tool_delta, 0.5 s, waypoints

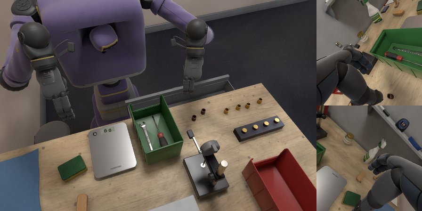R -283 526 402, 0 100 0, 31 0 -95, 83, tips 17 -11 104, 26 92 107, 7 92 107. L 106 626 561, 3 100 3, 8 -4 100, 52, tips 17 -8 106, 26 -75 107, 7 -75 107. Camera 848, -1 80 60, 100 1 0

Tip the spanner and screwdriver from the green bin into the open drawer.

R500499499 L522454514497498542486t500497500i500506501m500506501
